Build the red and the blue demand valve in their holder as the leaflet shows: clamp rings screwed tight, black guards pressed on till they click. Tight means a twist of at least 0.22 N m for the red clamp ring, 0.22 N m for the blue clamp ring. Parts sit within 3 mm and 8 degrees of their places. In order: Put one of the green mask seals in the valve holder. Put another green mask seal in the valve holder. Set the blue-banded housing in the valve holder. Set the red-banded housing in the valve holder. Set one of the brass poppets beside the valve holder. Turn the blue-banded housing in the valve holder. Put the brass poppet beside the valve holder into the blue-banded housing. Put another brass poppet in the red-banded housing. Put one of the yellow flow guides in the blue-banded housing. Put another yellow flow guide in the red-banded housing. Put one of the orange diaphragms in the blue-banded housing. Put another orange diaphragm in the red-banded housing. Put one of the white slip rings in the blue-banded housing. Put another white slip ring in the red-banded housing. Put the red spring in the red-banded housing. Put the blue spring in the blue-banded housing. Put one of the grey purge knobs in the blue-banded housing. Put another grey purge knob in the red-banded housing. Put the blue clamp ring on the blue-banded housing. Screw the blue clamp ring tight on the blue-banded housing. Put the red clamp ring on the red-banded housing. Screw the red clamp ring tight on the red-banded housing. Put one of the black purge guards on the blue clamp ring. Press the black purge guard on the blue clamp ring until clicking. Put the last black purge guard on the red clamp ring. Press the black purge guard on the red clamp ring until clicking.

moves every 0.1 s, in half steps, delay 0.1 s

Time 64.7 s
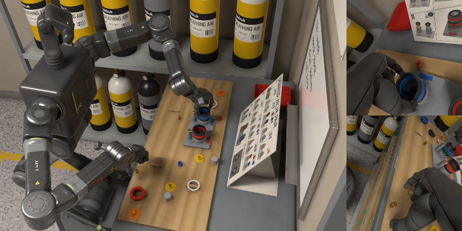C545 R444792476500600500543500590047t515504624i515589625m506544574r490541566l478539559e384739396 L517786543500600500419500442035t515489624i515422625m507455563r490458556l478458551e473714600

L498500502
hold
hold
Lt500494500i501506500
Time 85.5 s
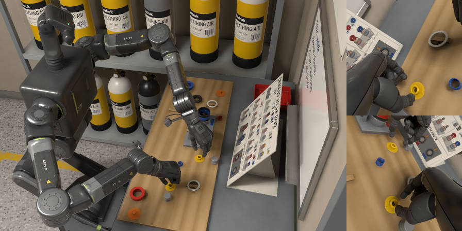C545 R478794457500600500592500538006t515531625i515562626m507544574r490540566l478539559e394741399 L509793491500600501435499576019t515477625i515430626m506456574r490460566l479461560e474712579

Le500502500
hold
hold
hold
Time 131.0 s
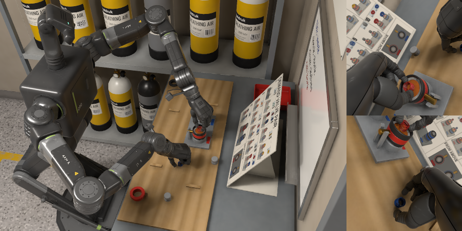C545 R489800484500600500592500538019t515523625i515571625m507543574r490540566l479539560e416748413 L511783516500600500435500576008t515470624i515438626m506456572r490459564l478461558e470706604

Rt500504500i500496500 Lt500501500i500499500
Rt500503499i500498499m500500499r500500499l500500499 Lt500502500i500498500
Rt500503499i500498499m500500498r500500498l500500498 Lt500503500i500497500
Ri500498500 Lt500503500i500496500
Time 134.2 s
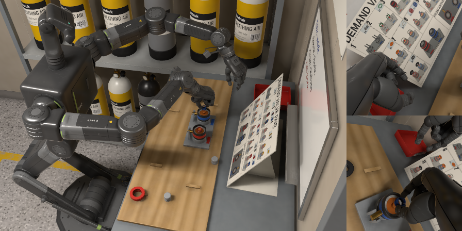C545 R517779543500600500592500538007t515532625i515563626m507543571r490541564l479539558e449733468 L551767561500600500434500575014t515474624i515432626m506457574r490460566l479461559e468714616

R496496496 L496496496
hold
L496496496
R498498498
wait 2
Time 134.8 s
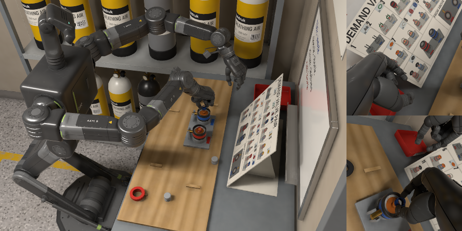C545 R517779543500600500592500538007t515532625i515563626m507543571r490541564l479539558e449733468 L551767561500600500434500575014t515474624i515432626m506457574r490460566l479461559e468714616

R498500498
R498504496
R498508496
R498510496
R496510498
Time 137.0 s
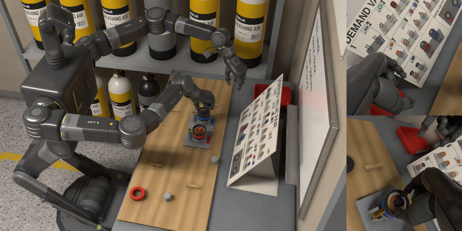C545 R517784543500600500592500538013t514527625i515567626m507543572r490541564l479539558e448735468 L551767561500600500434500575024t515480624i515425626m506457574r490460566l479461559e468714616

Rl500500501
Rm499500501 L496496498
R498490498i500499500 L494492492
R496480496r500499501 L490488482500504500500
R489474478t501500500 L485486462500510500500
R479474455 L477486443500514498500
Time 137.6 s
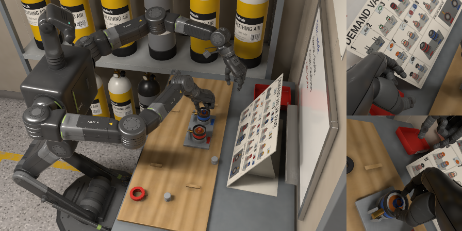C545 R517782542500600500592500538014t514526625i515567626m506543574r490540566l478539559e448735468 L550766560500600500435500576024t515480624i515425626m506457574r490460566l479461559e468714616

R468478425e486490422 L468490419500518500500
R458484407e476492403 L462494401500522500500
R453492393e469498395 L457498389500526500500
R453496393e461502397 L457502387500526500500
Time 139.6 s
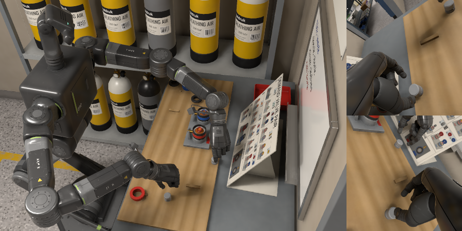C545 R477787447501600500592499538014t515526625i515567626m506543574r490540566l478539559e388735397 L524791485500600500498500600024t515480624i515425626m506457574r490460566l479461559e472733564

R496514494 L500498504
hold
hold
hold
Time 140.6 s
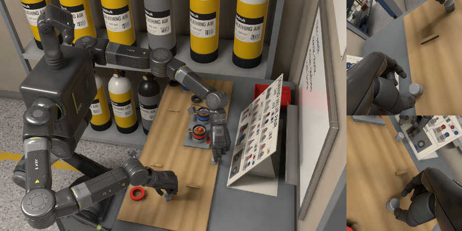C545 R476791444500600500592500538014t515526625i515567626m506543574r490540566l478539559e386736396 L524791485500600500497500600024t515480624i515425626m506457574r490460566l479461559e472733564

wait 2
L498504502
L496512502
L496520502
L498524502
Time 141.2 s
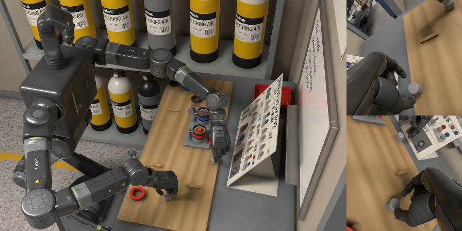C545 R476791444500600500592500538014t515526625i515567626m506543574r490540566l478539559e386736396 L524792486500600500497500600024t515480624i515425626m506457574r490460566l479461559e472733564

L498526504
L498522502
L498516502
L498510502
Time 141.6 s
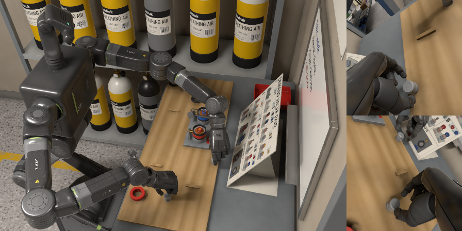C545 R476791444500600500592500538014t515526625i515567626m506543574r490540566l478539559e386736396 L524798486500600500497500600024t515480624i515425626m506457574r490460566l479461559e472737563

L498504504
hold
hold
L498498502
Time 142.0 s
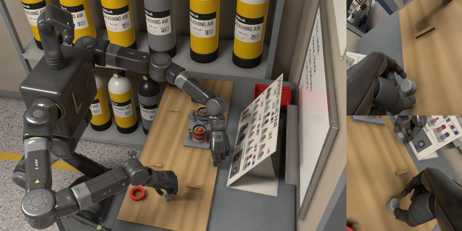C545 R476791444500600500592500538014t515526625i515567626m506543574r490540566l478539559e386736396 L524799486500600500497500600024t515480624i515425626m506457574r490460566l479461559e472738563

hold
Lt500494500i499507500
Li500511500
Lt500495500i500507499
Lt500496500i500505499
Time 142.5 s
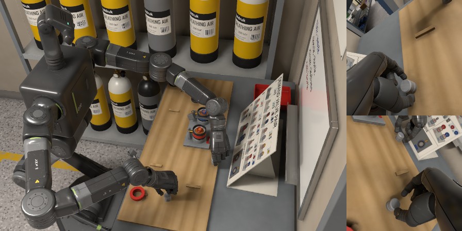C545 R476791444500600500592500538014t515526625i515567626m506543574r490540566l478539559e386736396 L524799486500600500497500600017t515476624i515432626m506457574r490460566l479461559e472738563

Lt500496500
Lt500499500i500501500
Lt500497499i500504499m500500498r500499499l500500499
Li501504499m500500497r500500497l500500498
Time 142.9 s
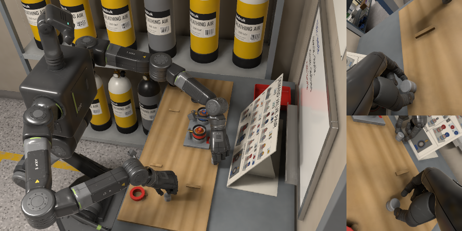C545 R476791444500600500592500538014t515526625i515567626m506543574r490540566l478539559e386736396 L524799486500600500497500600013t515474625i515434625m506457574r490460566l479461559e472738563

L498492502t500496499i501505499m500500497l501500497
L498486502m500500497r500500497
L498470504500496500500m500500497r500499498l500499498e506476510
Re504492500 L498454508500490500500e509462526
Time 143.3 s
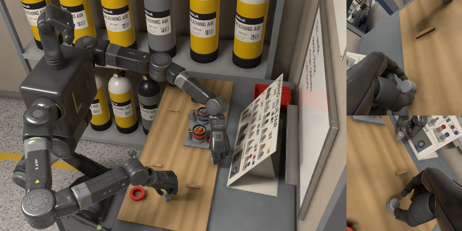C545 R476791444500600500592500538014t515526625i515567626m506543574r490540566l478539559e386736396 L524798485500600500497500600013t515474624i516436625m507456571r490460563l479461557e472737563

L495436524500484500500
L493426544498478500500
L490426566498472500500
L488436584500470502500e503432602
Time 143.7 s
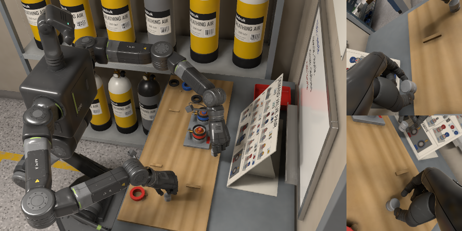C545 R476791444500600500592500538014t515526625i515567626m506543574r490540566l478539559e386735396 L524787489501600500487500599013t515474624i516436625m507456569r490459561l478460555e474728573

L486448594500470502500e493434604
L486460600500470500500e485440602
L485470602500470500500e478448599
R500496502 L485476604500470502500e470456593
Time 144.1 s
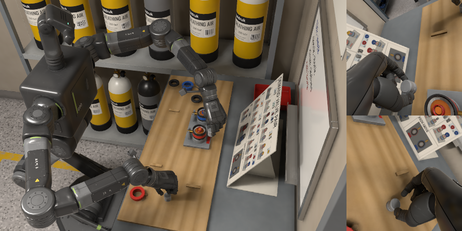C545 R476791444500600500592500538014t515526625i515567626m506543574r490540566l478539559e386735396 L521777507501600500467500594013t515474624i516436625m507456569r490459561l478460555e474714595

L485484606500470502500e466460589
L485492608500470500500
L486498600500472500500
L488502586500476502500
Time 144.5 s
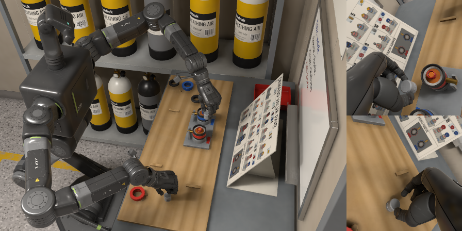C545 R476791444500600500592500538014t515526625i515567626m506543574r490540566l478539559e386735396 L519774528501600500448500585013t515474624i516436625m507456569r490459561l478460555e467706614

L490508566500482502500
L493512544502488500500
L495508522502492500500
L498504508
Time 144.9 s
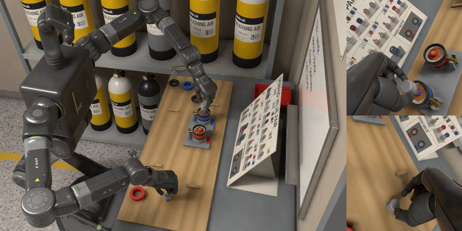C545 R476791444500600500592500538014t515526625i515567626m506543574r490540566l478539559e386735396 L517775542500600500436500577013t515474624i516436625m507456569r490459561l478460555e461705625

hold
hold
hold
R498504502t500496500i500505500 L500500498
R498512502t500493500i500507500 L500504498
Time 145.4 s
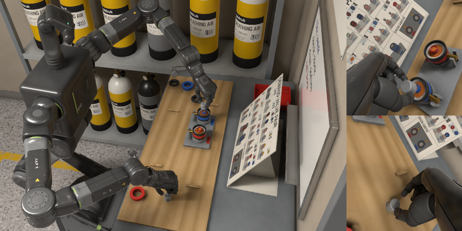C545 R476791444500600500592500538014t515526625i515567626m506543574r490540566l478539559e386735396 L517776543500600500435500576013t515474624i516436625m507456569r490459561l478460555e461705625

R498520500 L500508498e504498492
R498524500 L500512498
R498524502 L500512498
R498522502 L498514500e504514500
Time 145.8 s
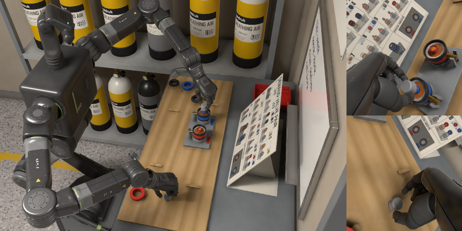C545 R476795444500600500592500538024t515520625i515574626m506543574r490540566l478539559e386736396 L517778542500600500435500576013t515474624i516436625m507456569r490459561l478460555e462705624

R500516502 L498510502e502518506
R500512502 L498510504e502522508
L498506502t501496499i500504499r500500499
hold
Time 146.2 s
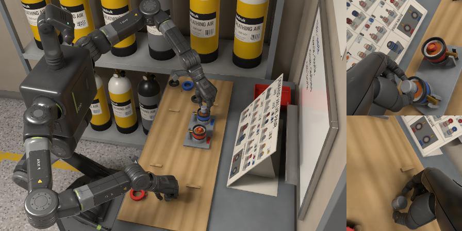C545 R476799444500600500592500538024t515519625i515574626m506543574r490540566l478539559e387737397 L517780542500600500435500576013t515474624i516436625m507456569r490459561l478460555e462708624

R498498500 L498500500
hold
hold
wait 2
R498498500
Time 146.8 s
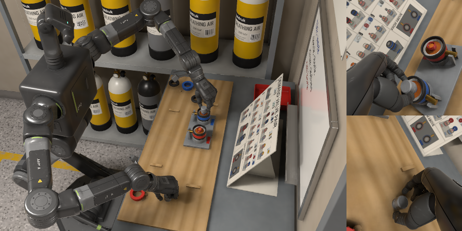C545 R476799444500600500592500538024t515519625i515574626m506543574r490540566l478539559e387737397 L517781542500600500435500576013t515474624i515436625m507456569r490459561l478460555e462709624

hold
hold
R498498500
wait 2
Rt500507500i500494500 Lt500498500i500502500
Lt500499500i500501500
Rt500506500i500493500 Lt500501500i500499500
Rt500505500i500494500 Lt500502500i500498500
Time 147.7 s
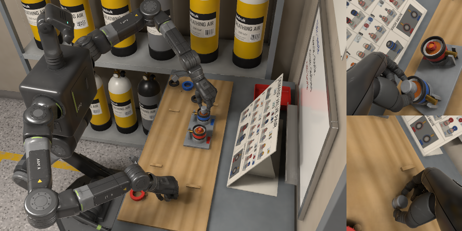C545 R476799444500600500592500538017t515524625i516570626m506543574r490540566l478539559e386737397 L517781542500600500435500576013t515474624i515435626m507456569r490459561l478460555e462709624

Rt500502499i500496499 Lt500503500i500498500
Rt500505499i500494499m500500498r500501498l500500498 Lt500503500i500497500
Rm500500497r500500497 Lt500508500i500490500m500500502r500500502l500500502
Rt500506499i500495499m500500497r500500497l501500497 Lt500513500i500485500
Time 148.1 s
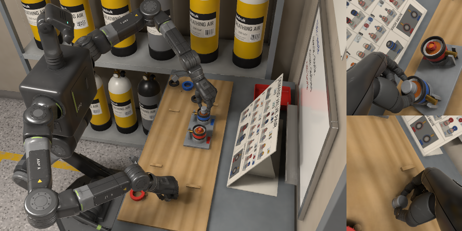C545 R476799444500600500592500538012t515527624i515566626m506543574r490540566l478539559e386737397 L517781542500600500435500576018t515477624i515433625m507456569r490459561l478460555e462709624

Rm500500497r500500497 Lt500517500i500483500m500500502r500500502
Rl500501498 Lt500514500i500486500m500500504r500500502l500500502
Rm500500498r500501498 Lt500508500r500500502
Lr500500502
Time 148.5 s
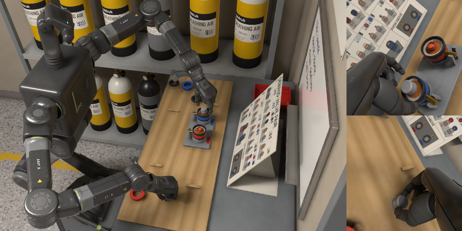C545 R476799444500600500592500538012t515527625i515565626m506543570r490540562l479540556e386737397 L517781542500600500435500576044t515494624i515413626m507457572r490459563l478460558e462709624

Lr500500502
Ll501501501
R498492502 L498496502
R498484502 L498490502
R500468504 L500482500
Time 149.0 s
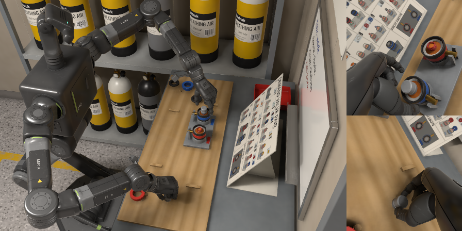C545 R476799444500600500592500538012t515527624i515565626m506543569r491541561l478540555e386737397 L517781542500600500435500576049t515497624i515410626m507456574r490459566l479461560e462709624

R504450510 L500472500
R511434528 L496468512500492500500
R523426555 L491470530500478500500
R534430577 L487478548498468500500
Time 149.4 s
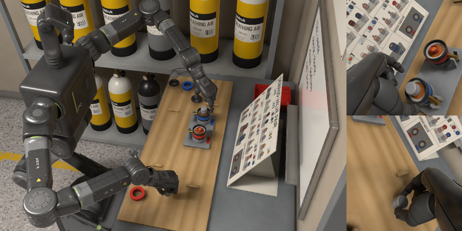C545 R477791446501600500592500538012t515527624i515565626m506543569r491541561l478540555e388735397 L517777543500600500434500575049t515497624i515410626m507456574r490459566l479461560e461707625

R542442591 L485486556498464500500e471500541
R548454601 L483492560500462500500e469508545
R549464603e595488546 L483494560502460500500
R547470603e595486556 L485494560502460500500
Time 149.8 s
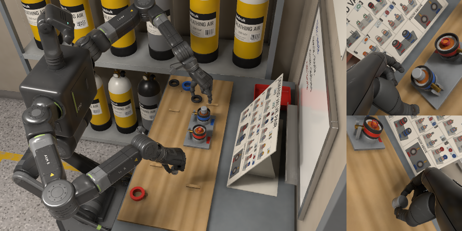C545 R485779464500600500592500538012t515527624i515565626m506543569r491541561l478540555e403734402 L514774553500600500418500557049t515497624i515410626m507456574r490459566l479461560e455706633

R547476605e590488562 L483498560500462500500
R547484605e588494570 L483502558500462500500
R549486607e586494578 L483502558500460500500
R549492605e578496582 L483502558502460500500
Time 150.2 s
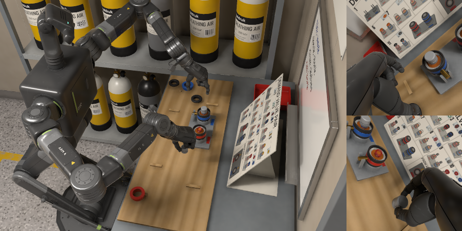C545 R495774485500600500592500538012t515527624i515565626m506543569r491541561l478540555e422731415 L511774565500600499405500533049t515497624i515410626m507456574r490459566l479461560e449707641

R549496605e572498588 L483504558502462500500
R546500599e562500588 L483504558502462500500e477526527
R538504587e550502579 L483506558500462500500e477532525
R528506567 L483510558500460500500
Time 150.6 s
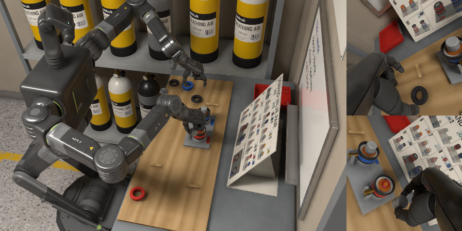C545 R505774506500600500592500538012t515527624i515565626m506543569r491541561l478540555e437731432 L508775577500600500400500506049t515497624i515410626m507456574r490459566l479461560e444710646

R517510542 L483510554500462500500
R510508520 L483512554502462500500
L483514554502462500500
L483518554502460502500
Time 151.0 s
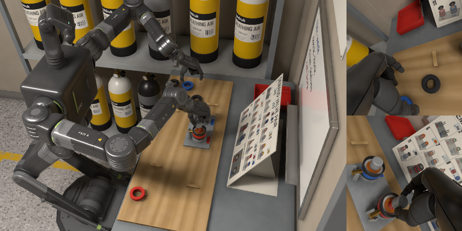C545 R510776516500600500592500538012t515527624i515565626m506543569r491541561l478540555e442732442 L505777589501600500402500479049t515497624i515410626m507456574r490459566l479461560e440715650

L485522552500460502500
L485528550500462500500
L485534546502462500500
L487536538502464500500
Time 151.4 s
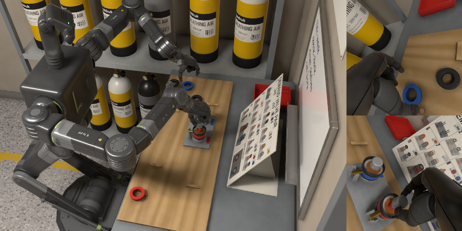C545 R510776516500600500592500538012t515527624i515565626m506543569r491541561l478540555e442732442 L502782599500600499412500453049t515497624i515410626m507456574r490459566l479461560e437718653

L491536524500468500500
L496532514500474500500
L496522506502482500500
L498512500502490500500
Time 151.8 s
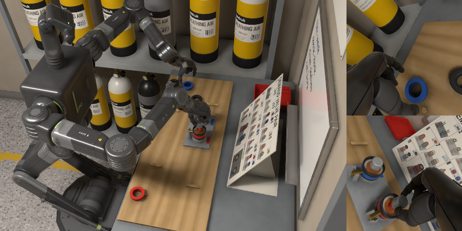C545 R510776516500600500592500538012t515527624i515565626m506543569r491541561l478540555e442732442 L501790605500600500425500434049t515497624i515410626m507456574r490459566l479461560e439720652

hold
hold
hold
hold
hold
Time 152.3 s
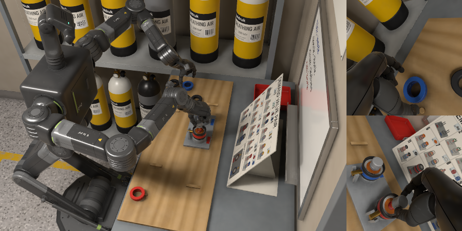C545 R510776516500600500592500538012t515527624i515565626m506543569r491541561l478540555e442732442 L501792606500600500428500431049t515497624i515410626m507456574r490459566l479461560e440720651

R498498498
R498498496 L496496496
hold
L498498496
hold
L498498498
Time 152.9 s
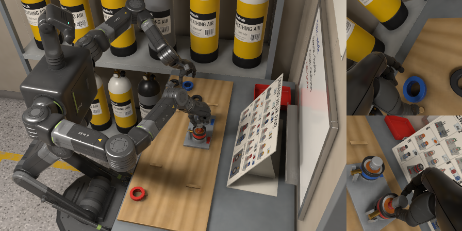C545 R510776516500600500592500538012t515527624i515565626m506543569r491541561l478540555e442732442 L501792605500600500427500431049t515497624i515410626m507456574r490459566l479461560e441720651

hold
R498502500 L498502500
R500504500 L498510500
R500510500 L498518500
R500510498 L498524498
R498512498 L498524498
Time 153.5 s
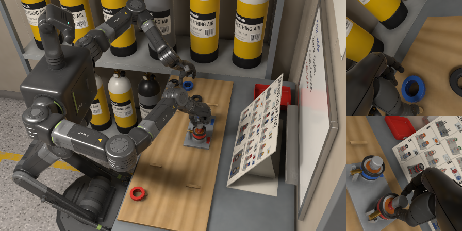C545 R511777516500600500592500538012t515527624i515565626m506543569r491541561l478540555e442732442 L501794605500600500428500431049t515497624i515410626m507456574r490459566l479461560e441721650

R498512498 L498520498
R498512498 L498514500
R498508498 L498510500
R498504500
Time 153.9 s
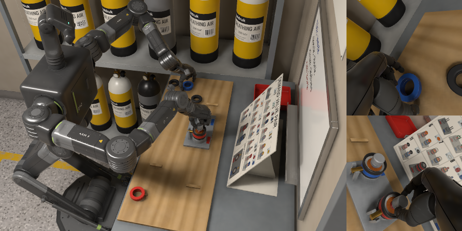C545 R511780516500600500592500538012t515527624i515565626m506543569r491541561l478540555e442734442 L501799605500600500428500431049t515497624i515410626m507456574r490459566l479461560e442722650

R498502500
hold
hold
R498498498
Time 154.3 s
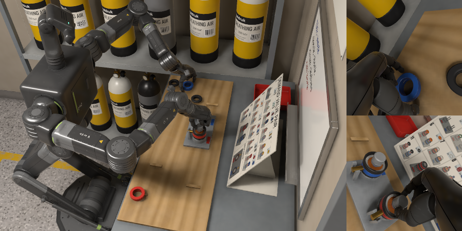C545 R511781516500600500592500538012t515527624i515565626m506543569r491541561l478540555e442735442 L501800605500600500427500431049t515497624i515410626m507456574r490459566l479461560e442722649

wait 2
Rt500503499i500498499 Lt500495500i500504500
Rt500501500i500499500 Lt500489500i500510500
Rt500499500i500501500 Lt500488500i500511500
Rt500498500i500501500 Lt500499500i500501500
Rt500497500i500502500 Lt500496500i500504500m500500499r500500498l500500499
